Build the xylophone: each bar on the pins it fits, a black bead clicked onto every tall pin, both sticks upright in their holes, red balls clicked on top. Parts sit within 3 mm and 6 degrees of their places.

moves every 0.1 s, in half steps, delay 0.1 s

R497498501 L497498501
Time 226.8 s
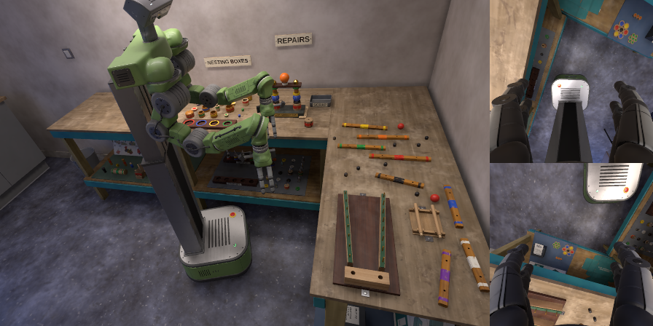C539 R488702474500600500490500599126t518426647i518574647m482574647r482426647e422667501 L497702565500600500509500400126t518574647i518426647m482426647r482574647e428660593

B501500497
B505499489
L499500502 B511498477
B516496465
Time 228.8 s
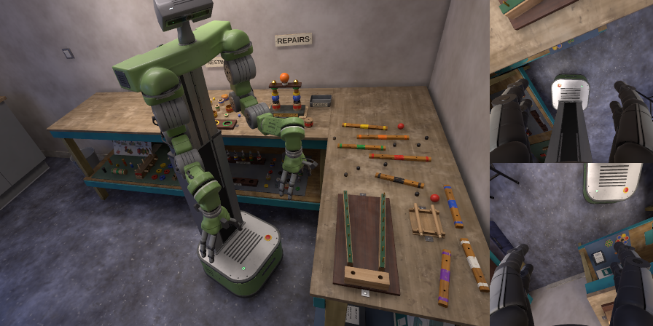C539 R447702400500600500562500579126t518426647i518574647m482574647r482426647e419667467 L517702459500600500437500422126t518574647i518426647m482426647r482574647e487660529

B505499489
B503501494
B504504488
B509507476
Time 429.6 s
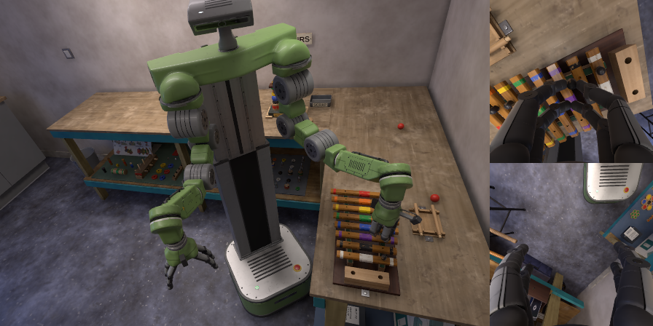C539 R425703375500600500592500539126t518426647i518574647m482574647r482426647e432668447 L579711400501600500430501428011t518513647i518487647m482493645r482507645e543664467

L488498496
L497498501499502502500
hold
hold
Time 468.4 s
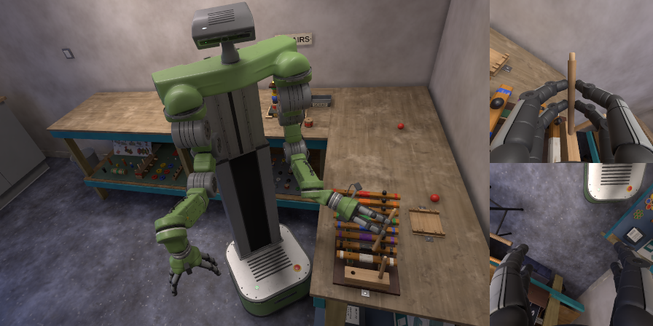C539 R425714375500600500592500539126t518426647i518574647m482574647r482426647e432679447 L577698397577516438460436434007t519511646i518489647m482489647r482512646e523701511

L434504463530536452500
L431508454527536449500
L431512447525534450500
L435514447522530455500
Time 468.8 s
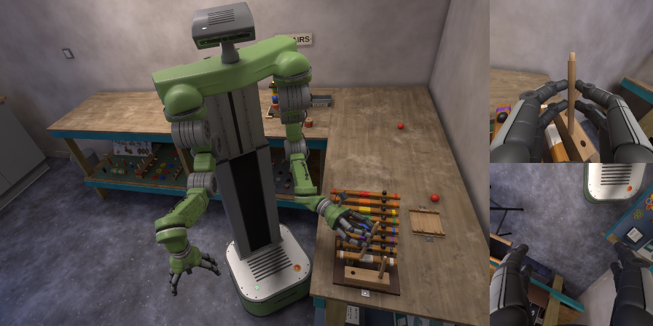C539 R425714375500600500592500539126t518426647i518574647m482574647r482426647e432679447 L562699388562505422426472439007t519511646i518489647m482489647r482512646e524701514

L443512454518526462500
L461508468511518474500
L476504481506510485500
L490502493502506492500
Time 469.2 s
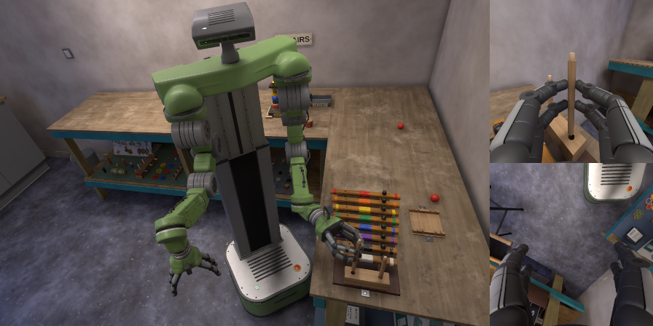C539 R425714375500600500592500539126t518426647i518574647m482574647r482426647e432679447 L551701378550501414414498450007t519511646i518489647m482489647r482512646e524702510

L498500499
hold
L501498503499500502500
hold
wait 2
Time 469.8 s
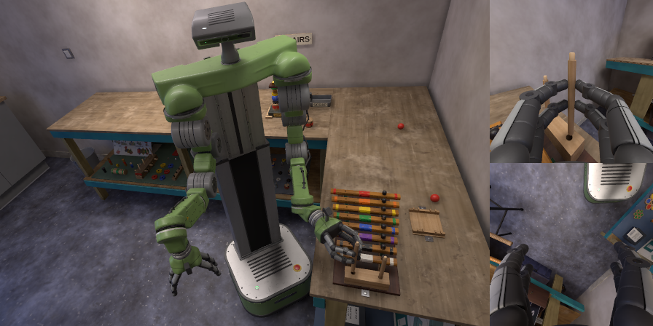C539 R425714375500600500592500539126t518426647i518574647m482574647r482426647e432679447 L550702378549500413413500451007t519511646i518489647m482489647r482512646e524702509

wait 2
L501502503501500498500
L503508504
L503514504499500497500
L501516503
L501516503
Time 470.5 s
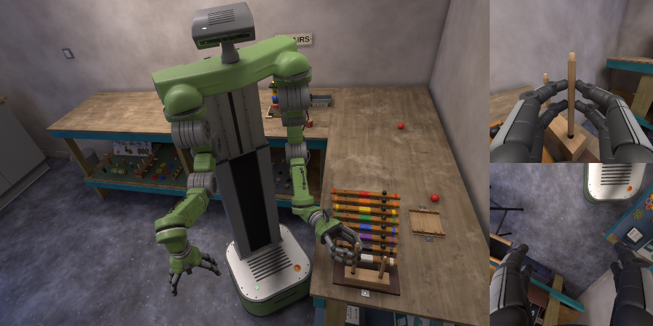C539 R425714375500600500592500539126t518426647i518574647m482574647r482426647e432679447 L551704378549500413413501451007t519511646i518489647m482489647r482512646e524703510

L499516502
hold
hold
L501500503
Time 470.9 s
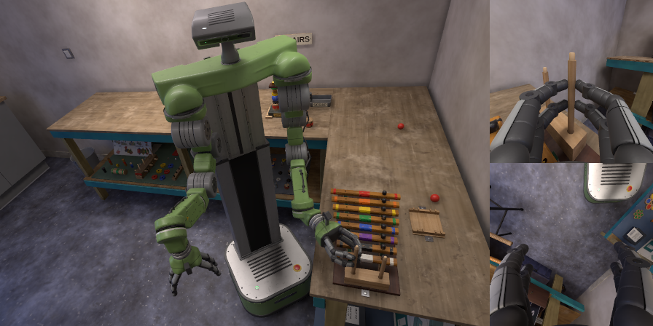C539 R425714375500600500592500539126t518426647i518574647m482574647r482426647e432679447 L551707378549499413413501451007t519511646i518489647m482489647r482512646e524704509

hold
L501500503
L499510502
L499520502
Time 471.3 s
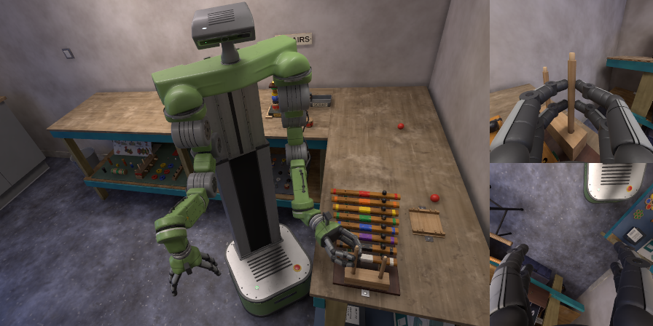C539 R425714375500600500592500539126t518426647i518574647m482574647r482426647e432679447 L551707378549499413413501451007t519511646i518489647m482489647r482512646e524704510

L501526503
L501528503t500492497i500512495m500512495r500488495
L501522503t500497499i500504499m500504499r500496499
L499514502t500501500i500499500m500499500r500501500
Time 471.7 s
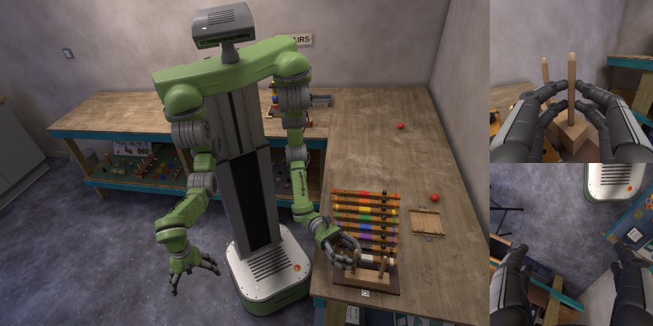C539 R425714375500600500592500539126t518426647i518574647m482574647r482426647e432679447 L551712378549499413413501451007t519511646i518489647m482489647r482512646e524705509

Lt500501500i500499500m500499500r500501500
Lt500502500i500498500m500498500r500502500
Lt500502500i500498500m500498500r500502500
Lt500505500i500495500m500493500r500505500
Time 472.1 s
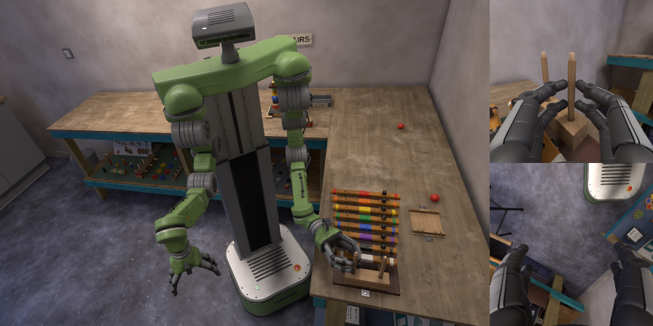C539 R425714375500600500592500539126t518426647i518574647m482574647r482426647e432679447 L551714378549499413413501451011t519514647i518487647m482487647r482514646e524706509

Lt500505500i500495500r500505500
Lm500496499
hold
hold
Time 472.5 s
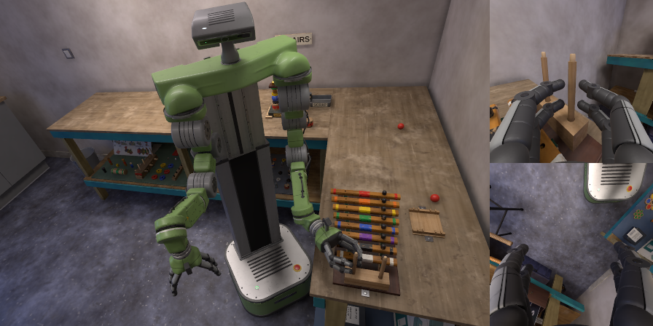C539 R425714375500600500592500539126t518426647i518574647m482574647r482426647e432679447 L551714378549499413413501451022t519519647i518481647m482481647r482519646e524706509

L486496526
L475492552
L486484565501494503500
L508476561499484506500t500502499i500498499m500498500r500502500
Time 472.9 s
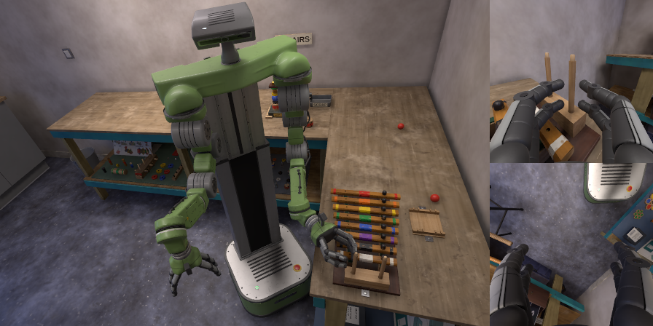C539 R425714375500600500592500539126t518426647i518574647m482574647r482426647e432679447 L548713384549500413413501451022t519519647i518481647m482481646r482519647e525705514

L550476538499472515500t500508499i500492499m500492500r500508500
L588482513499460520500t500509500i500490500m500491500r500509500
L605486504498456521500
L606488509498454524500m500496500
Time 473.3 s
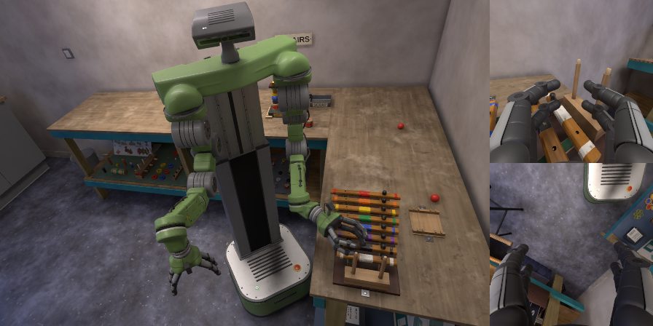C539 R425714376500600500592500539126t518426647i518574647m482574647r482426647e432679447 L561709391567506426426492433038t519527646i518474647m482474647r482526647e525703516

L607488516498454524500
L608488523498454524500t500501500r500501500
L606490531498452526500
L605492538498452529500
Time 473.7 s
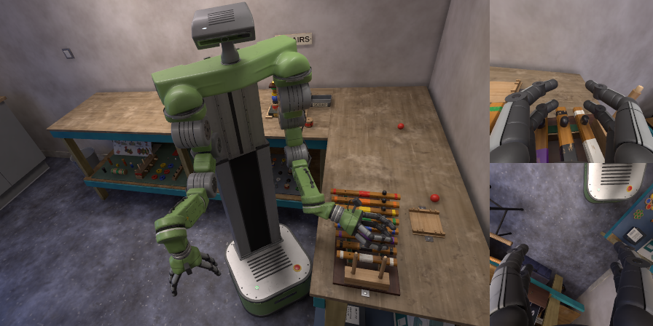C539 R425714375500600500592500539126t518426647i518574647m482574647r482426647e432679447 L584708396585519451454480413042t519529647i518471647m482471647r482529647e523702504

L603494541497450530500
L600494546495450531500
L598494554493448535500
L595496560494446537500
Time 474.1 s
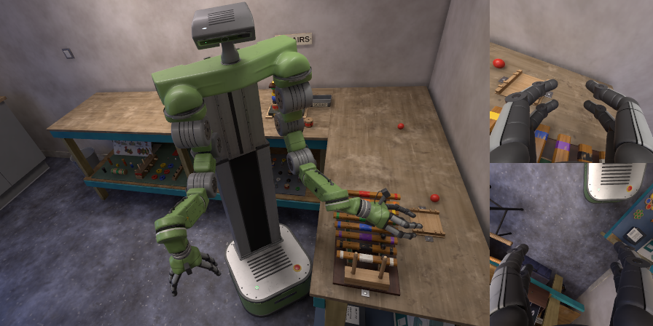C539 R425714375500600500592500539126t518426647i518574647m482574647r482426647e432679447 L606707405591538481493471405042t519529647i518471647m482471647r482529647e526700491

L591500564491446538500
L585502566489446542500
L578506566486446543500
L572508565485448542500
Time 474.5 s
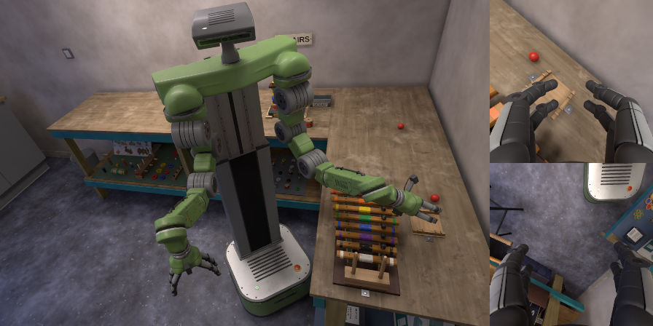C539 R425714375500600500592500539126t518426647i518574647m482574647r482426647e432679447 L625709419577563511538469413042t519529647i518471647m482471647r482529647e537693477

L565512566482450542500
L558514565479450543500
L551520561475452543500
L548524559471454541500
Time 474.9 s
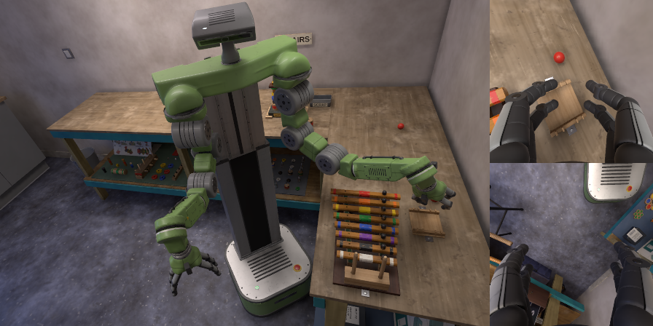C539 R425714375500600500592500539126t518426647i518574647m482574647r482426647e432679447 L637713433546586524575477438042t519529647i518471647m482471647r482529647e554683469

L547528557469456540500
L543530555466458539500
L535530548467464532500
L529528540473472524500
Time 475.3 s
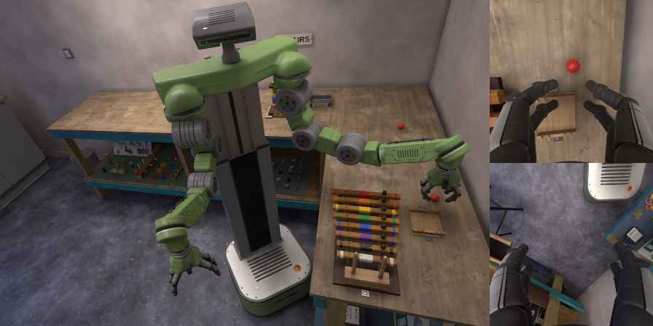C539 R425714375500600500592500539126t518426647i518574647m482574647r482426647e432679447 L646720444511599512595493470042t519529647i518471647m482471647r482529647e571676472

L518520526481482515500
L508512515487490507500
L501504507494496503500
hold
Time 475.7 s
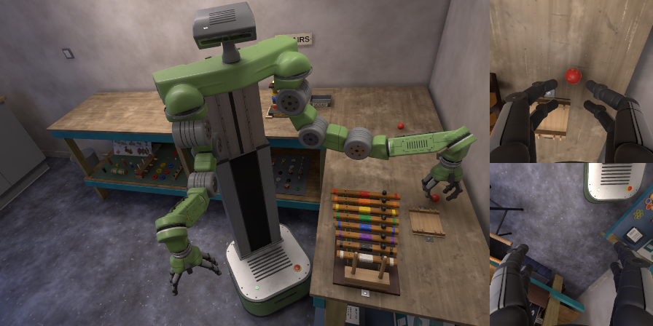C539 R426714376500600500592500539126t518426647i518574647m482574647r482426647e432679447 L650724448500600500598500482042t519529647i518471647m482471647r482529647e579675477

hold
hold
hold
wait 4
L502518501
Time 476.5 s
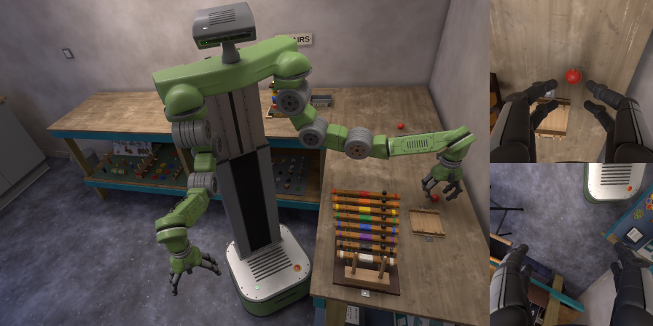C539 R425714375500600500592500539126t518426647i518574647m482574647r482426647e432679447 L650724449500600500598500482042t519529647i518471647m482471647r482529647e580675478

L506538501501500498500t500497500i500503500m500503500r500497500
L504544502t500492500i500509500m500508500r500492500
L500536500t500498500i500503500m500503500r500497500
L497522501t500495499i500509498m500508498r500492498
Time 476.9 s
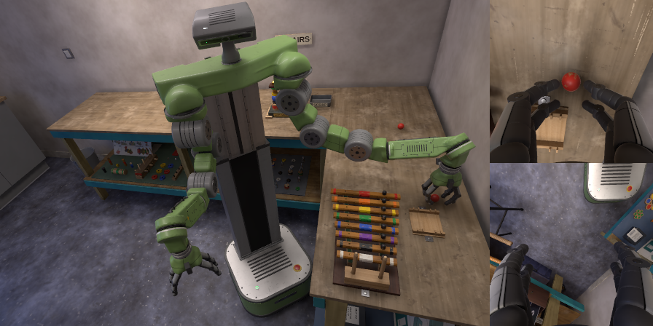C539 R426714375500600500592500539126t518426647i518574647m482574647r482426647e432679447 L651732449500600500598500482032t519524647i518476647m482475647r482525647e580677478

Lt500496500i500504500m500504500r500496500
Li500504500m500504500r500496500
Lt500499500i500501500m500499501r500501501
Lt500497499i500507498m500504499r500496499
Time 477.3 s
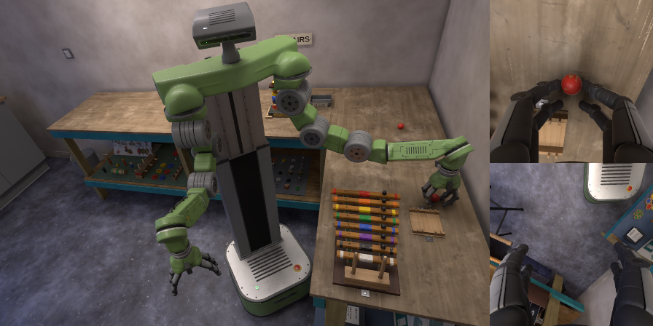C539 R425714375500600500592500539126t518426647i518574647m482574647r482426647e432679447 L651734448500600500598500482029t519523647i518478647m482480646r482520646e580678478

Lt500493497i500513496m500509497r500491497
Lt500491497i500514495m500511496r500489496
hold
L497494501t500489497i500515495m500505498r500494498
L493472496
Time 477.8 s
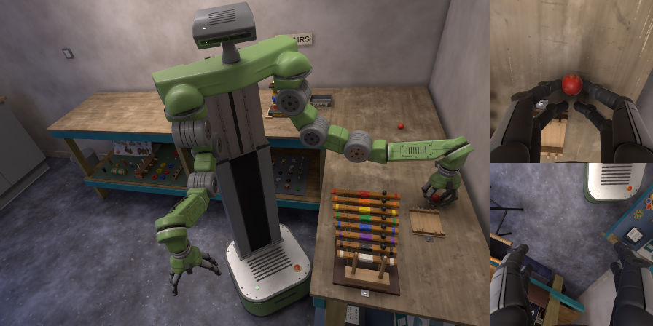C539 R426714375500600500592500539126t518426647i518574647m482574647r482426647e432679447 L651734448500600500598500482027t519522646i518480646m482490643r482510643e579679478

L484450487m500502500r500498500
L463440467500504500500
L442444447500508500500
L431452434500510500500
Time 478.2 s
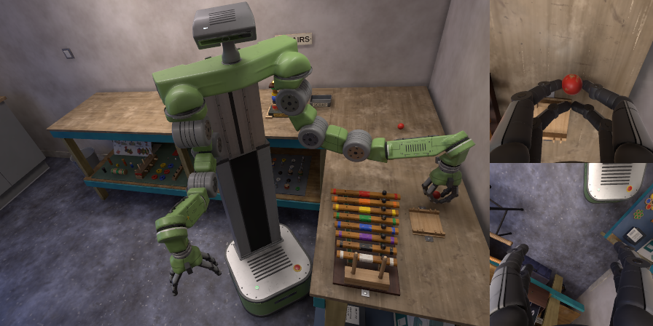C539 R426714376500600500592500539126t518426647i518574647m482574647r482426647e432679447 L647726445501600500598500481027t519522647i518480646m482492642r482508642e578677476

L428458427499510502500
R497500501 L426464427499508502500
L425466428501508503500
L425466428502510501500
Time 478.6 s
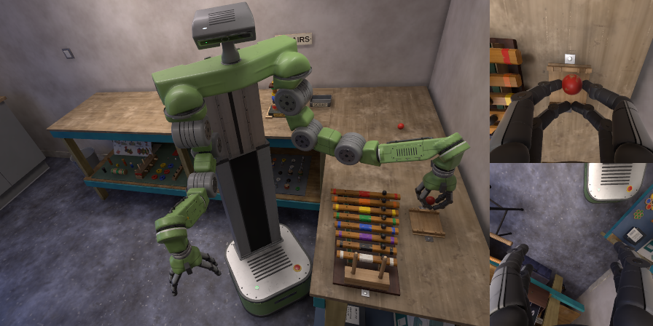C539 R425714375500600500592500539126t518426647i518574647m482574647r482426647e432679447 L632717430501600500597499475027t519522647i518480646m482492642r482508643e570675471

L426464427500510500500
L426464427499508502500
L427466429499508502500
L428466430499510502500
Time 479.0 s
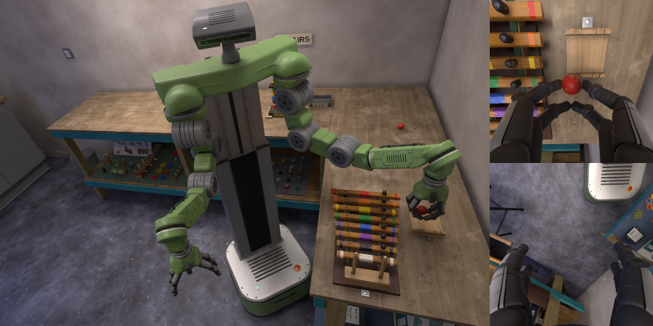C539 R425714375500600500592500539126t518426647i518574647m482574647r482426647e432679447 L617710414501600500595499468027t519522647i518480646m482492642r482508643e563672464

L427466429499510502500
L427464429499508502500
L427464429500508500500
L427466429500510500500
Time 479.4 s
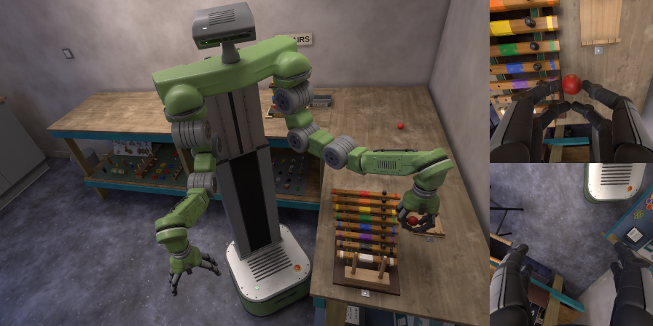C539 R425714375500600500592500539126t518426647i518574647m482574647r482426647e432679447 L601703399500600500592500462027t519522647i518480646m482492642r482508643e557666457

L428466430500510500500
L428464430497508501500
L428464430497508501500
L428466430499508502500
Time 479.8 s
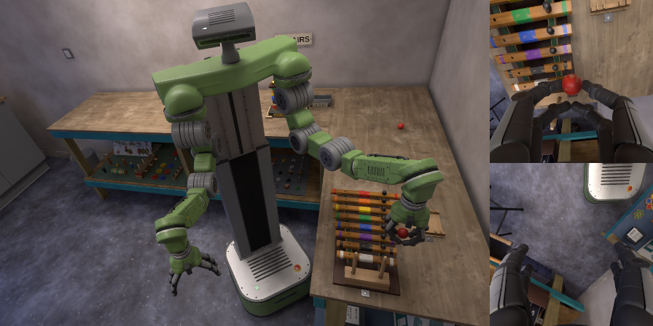C539 R425714375500600500592500539126t518426647i518574647m482574647r482426647e432679447 L585695383501600500590500456027t519522647i518480646m482492642r482508643e552660447

L429466433500508500500
L438470442498508499500
L452476454497506501500
L469484472497504501500
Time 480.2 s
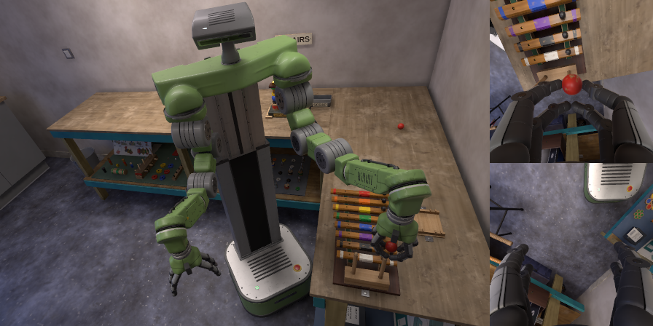C539 R425714375500600500592500539126t518426647i518574647m482574647r482426647e432679447 L571689369501600501587500450027t519522647i518480646m482492642r482508643e546653437

L482488486
L493494496
Le496458507
hold
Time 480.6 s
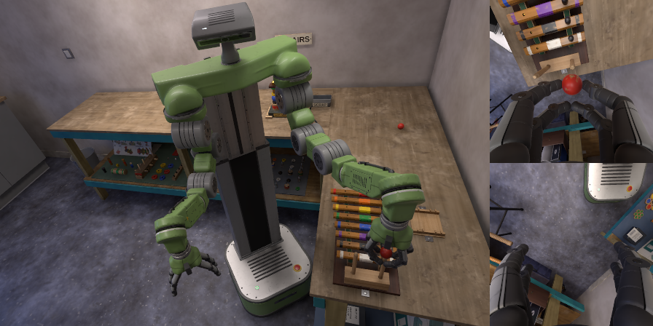C539 R425714375500600500592500539126t518426647i518574647m482574647r482426647e432679447 L566687364501600500586500449027t519522647i518480646m482492642r482508643e544651433

hold
Le498458508
Le498458508
L500498504
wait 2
Le498458508
Le498458508
Le498458508
hold
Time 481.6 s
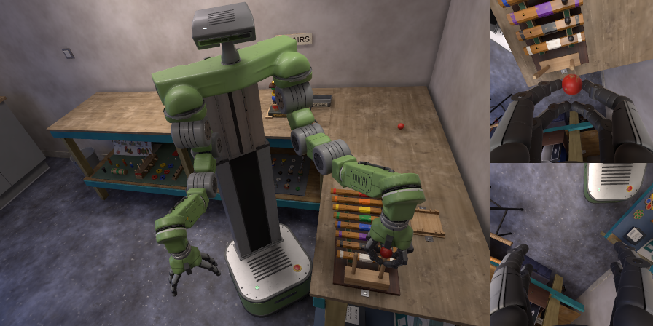C539 R425714375500600500592500539126t518426647i518574647m482574647r482426647e432679447 L566687364500600500586499449027t519522647i518480646m482492642r482508643e545651434

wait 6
L509498516502502501500
L515498526
L513500523e506496514
Le500494509
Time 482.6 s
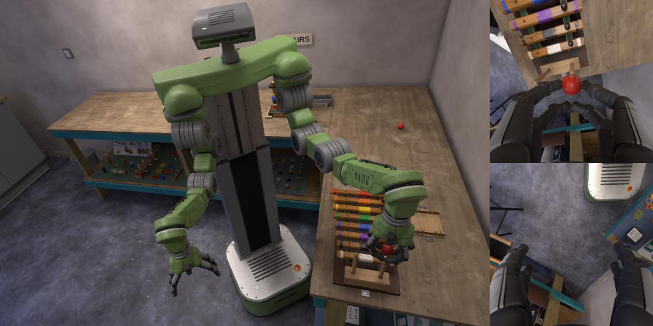C539 R425714375500600500592500539126t518426647i518574647m482574647r482426647e431679447 L568687367500600500586500448027t519522647i518480646m482492642r482508643e545651435

L500502504
Re499504497 L499508502e499498502
L499514502e500504500
L499520502e500512500
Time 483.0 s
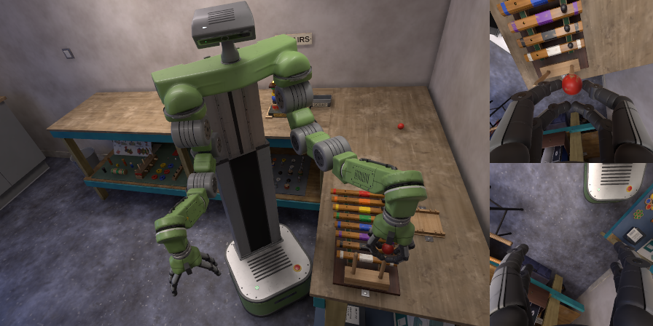C539 R425714375500600500592500540126t518426647i518574647m482574647r482426647e432679447 L568688367500600501586500448027t519522647i518480646m482492642r482508643e545650437

L500524504e499516502
L500522504e499514502
L501518503e499510502
L499514502e500506500
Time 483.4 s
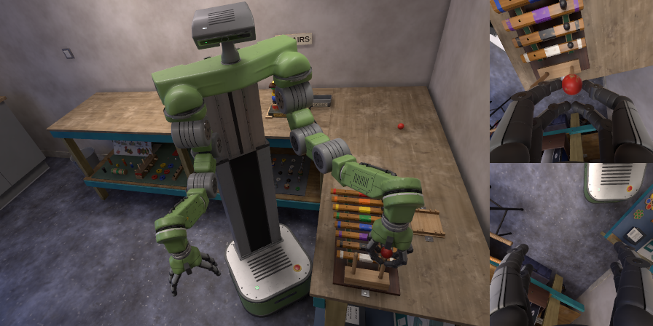C539 R425714375500600500592500539126t518426647i518574647m482574647r482426647e431679447 L568693368500600501586500448027t519522647i518480646m482492642r482508643e545653437

L499508502e500502500
hold
L501498503
hold
Lt500492497i500510497
L501502503t500497499i500504499
